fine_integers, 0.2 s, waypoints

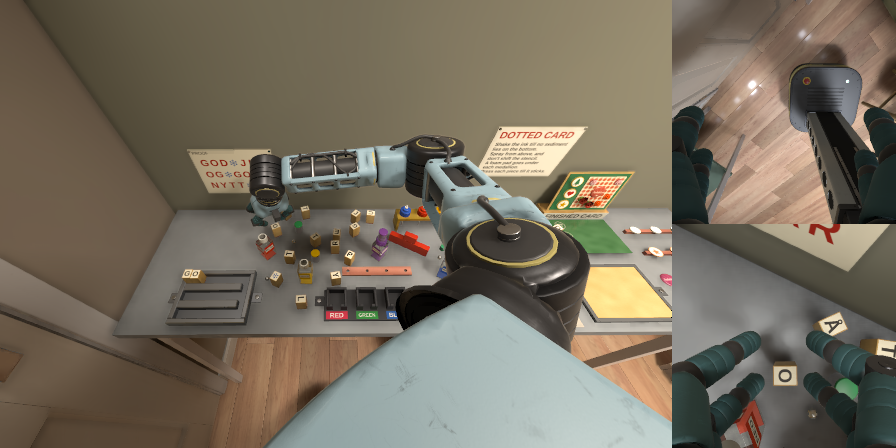R 562 -266 76, 42 -13 -90, -31 -95 0, 32, tips 19 -24 131, 19 24 131, -19 23 131, -19 -24 131. L 282 259 297, 0 0 -100, 0 -100 0, 112, tips 19 66 131, 19 -66 131, -19 -66 131, -19 66 131. Base. Head -46 50. Camera 107 -55 596, 45 -46 -77, -71 -70 0
56198,-26648,7625,29614,-4725,6837,3171,1857,-2414,13111,1857,2376,13111,-1857,2340,13105,-1857,-2380,13086,28189,25862,29699,31405,9,-33,11170,1857,6606,13106,1857,-6612,13102,-1857,-6612,13102,-1857,6607,13105,0,0,0,-7942,8730

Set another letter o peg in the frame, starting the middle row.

56235,-26731,7339,29606,-4720,6835,3173,1857,-2419,13108,1857,2382,13105,-1857,2357,13112,-1857,-2314,13140,28175,25832,29714,31401,8,-16,11170,1857,6606,13106,1857,-6612,13102,-1857,-6613,13102,-1857,6607,13105,-4,1,0,-7934,8729
